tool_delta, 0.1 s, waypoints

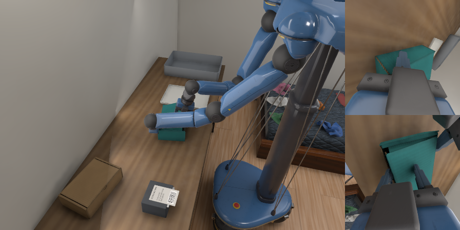R 50 894 1081, -24 97 2, -97 -25 8, 60. L -87 946 1070, 5 75 66, 7 -67 74, 0. Base. Camera 1004, 0 63 78, 100 -1 0

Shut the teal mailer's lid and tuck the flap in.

R500495505506500500508 L498492479501501501510 B500500500
